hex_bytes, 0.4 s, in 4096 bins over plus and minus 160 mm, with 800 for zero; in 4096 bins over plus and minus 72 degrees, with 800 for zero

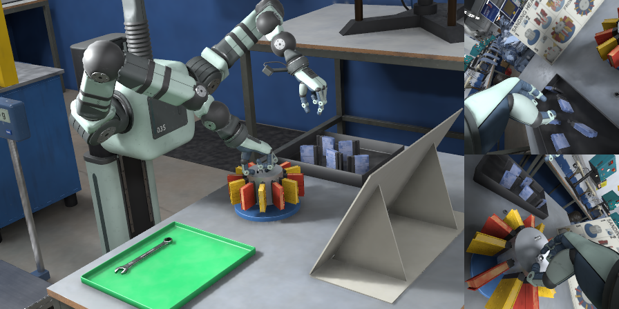R 7 683 1566, 2 100 -1, 98 -1 21, 14, tips 14 21 90, 14 57 91, 5 36 61, -8 34 55. L 170 604 1796, 1 100 0, -77 0 64, 14, tips 13 -21 104, 13 -57 105, 5 -37 63, -8 -28 56. Base. Camera 784, -3 37 93, 100 9 0

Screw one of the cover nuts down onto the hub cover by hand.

8088137FC7FF8032D6EDD7FC81D7FD8067E97F68007FE7EA8007FF7F28057FE800800800800D51800800800800800800800800800800800800800800800
